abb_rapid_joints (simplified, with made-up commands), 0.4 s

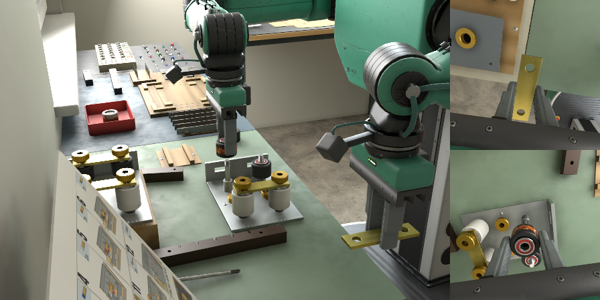R joints 90 -1 -87 78 89 -93 85, 564 139 109, 0 1 -100, -10 -100 -1, 39. L joints 118 81 -116 105 94 -90 17, 496 518 122, 0 0 -100, -10 -99 0, 25. Torso joints 489. Base. Camera 879 964 504, -32 -85 -42, -93 37 -3
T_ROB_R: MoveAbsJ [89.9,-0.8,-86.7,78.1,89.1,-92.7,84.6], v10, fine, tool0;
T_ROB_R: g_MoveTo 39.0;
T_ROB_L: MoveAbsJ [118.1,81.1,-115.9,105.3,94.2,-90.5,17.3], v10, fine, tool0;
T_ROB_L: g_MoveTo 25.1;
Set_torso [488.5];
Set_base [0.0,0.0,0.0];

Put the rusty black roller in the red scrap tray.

T_ROB_R: MoveAbsJ [90.3,0.4,-86.1,78.9,89.4,-93.4,84.7], v30, fine, tool0;
T_ROB_R: g_MoveTo 0.0;
T_ROB_L: MoveAbsJ [118.1,81.1,-115.9,105.4,94.3,-90.6,17.4], v10, fine, tool0;
T_ROB_L: g_MoveTo 15.2;
Set_base [0.0,-0.1,0.0];
